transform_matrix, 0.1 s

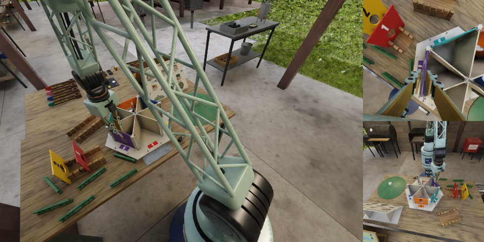R 678 153 207, 0 0 -100, 50 -87 0, 18. Base. Camera 43 162 848, 53 -40 -74, -61 -80 0
matrix: 0.868 0.497 0.004 0.678 0.497 -0.868 0.003 0.153 0.004 -0.001 -1.000 0.207; gripper: 0.018
base: 0.000 0.000 0.000

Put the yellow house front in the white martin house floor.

matrix: 0.885 0.466 -0.002 0.685 0.466 -0.885 -0.004 0.181 -0.003 0.003 -1.000 0.236
